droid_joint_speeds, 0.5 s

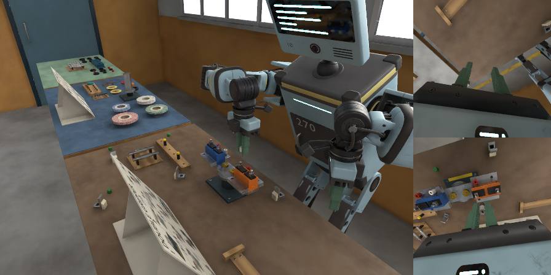R joints 126 16 -84 95 -78 98 -98, 456 -17 216, 0 0 -100, 1 100 0, 14. L joints 134 63 -90 114 104 -102 1, 434 318 229, 1 0 -100, -77 -63 -1, 44. Torso joints 425. Base. Camera 977 637 701, -45 -76 -47, -85 52 -3

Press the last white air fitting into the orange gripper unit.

[-0.19, -0.14, -0.14, 0.23, -0.19, -0.20, 0.33, 1.00, 0.00, 0.00, 0.00, 0.00, 0.00, 0.00, 0.00, 0.60, 0.000, 0.000, 0.000, 0.000]
